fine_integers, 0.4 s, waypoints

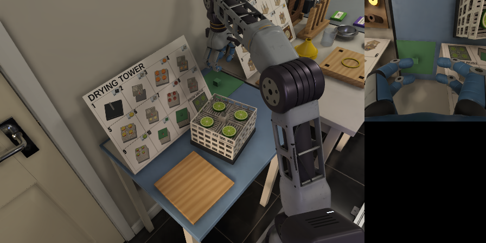R 814 -253 955, 0 -5 -100, -9 100 -5, 42, tips 18 -29 131, 18 29 131, -18 29 130, -18 -29 130. Camera 301 393 1538, 52 -44 -73, -71 -70 -9
81390,-25301,95515,-1348,31369,-719,4166,1828,-2862,13062,1842,2904,13054,-1842,2866,13046,-1842,-2906,13032

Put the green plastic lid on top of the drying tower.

87771,-29478,90680,-1254,31342,-684,4134,1830,-2837,12985,1842,2917,13050,-1842,2833,13040,-1842,-2923,13032
